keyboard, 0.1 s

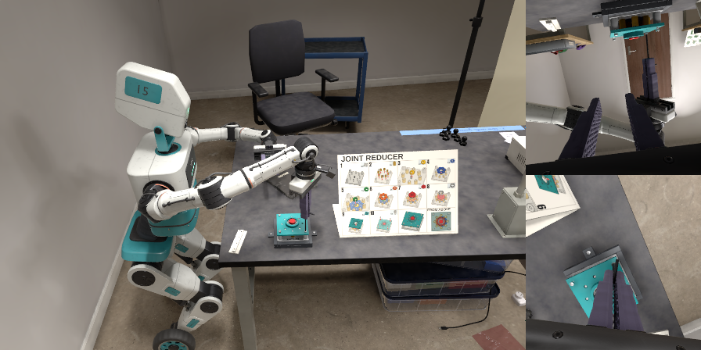R 94 853 968, 0 100 0, -57 0 -82, 3. L -19 828 1199, 3 0 -100, 100 0 3, 36. Base. Camera 990, -3 57 82, 100 6 0

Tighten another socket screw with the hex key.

R> a1 e13 x3
